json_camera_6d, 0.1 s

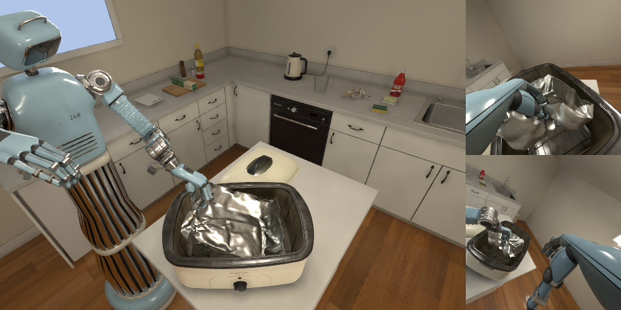R -441 50 614, 5 79 61, 99 2 -12, 108, tips 16 23 126, 25 155 127, 7 155 127, -11 156 122, -28 156 103. L -128 181 910, -16 94 32, -99 -17 0, 0, tips 15 -84 125, 24 -92 127, 7 -92 128, -11 -91 122, -27 -93 106. Camera 970, -5 -79 -61
{"right": {"position": [-0.441, 0.050, 0.614], "rotation": [0.105, -0.614, 0.783, 0.993, 0.022, -0.115], "gripper": 0.108, "thumb": [0.016, 0.023, 0.126], "index": [0.025, 0.155, 0.127], "middle": [0.007, 0.155, 0.127], "ring": [-0.011, 0.156, 0.122], "little": [-0.028, 0.156, 0.103]}, "left": {"position": [-0.128, 0.181, 0.910], "rotation": [-0.055, 0.311, -0.949, -0.985, -0.170, 0.001], "gripper": 0.000, "thumb": [0.015, -0.084, 0.125], "index": [0.024, -0.092, 0.127], "middle": [0.007, -0.092, 0.128], "ring": [-0.011, -0.091, 0.122], "little": [-0.027, -0.093, 0.106]}}

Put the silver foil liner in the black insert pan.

{"right": {"position": [-0.441, 0.050, 0.614], "rotation": [0.105, -0.614, 0.783, 0.993, 0.022, -0.116], "gripper": 0.108, "thumb": [0.016, 0.023, 0.126], "index": [0.025, 0.155, 0.127], "middle": [0.007, 0.155, 0.127], "ring": [-0.011, 0.156, 0.122], "little": [-0.028, 0.156, 0.103]}, "left": {"position": [-0.143, 0.214, 0.935], "rotation": [0.001, 0.311, -0.950, -0.987, -0.153, -0.052], "gripper": 0.000, "thumb": [0.018, -0.102, 0.116], "index": [0.022, -0.079, 0.123], "middle": [0.006, -0.084, 0.125], "ring": [-0.011, -0.090, 0.122], "little": [-0.027, -0.093, 0.106]}}
